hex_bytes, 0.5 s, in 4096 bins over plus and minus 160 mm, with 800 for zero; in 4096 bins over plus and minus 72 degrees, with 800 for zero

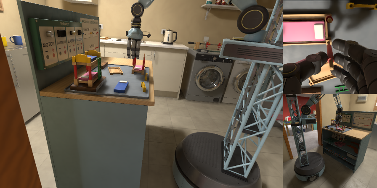R -38 182 1089, -2 100 -6, -12 -6 -99, 9, tips 0 -16 175, 30 13 177, 0 17 178, -30 13 177. Base. Camera 1139, 3 40 92, 100 -8 0

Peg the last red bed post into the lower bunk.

80B7E695C7F780B801FFF800800800800800800800800800800800800800800800
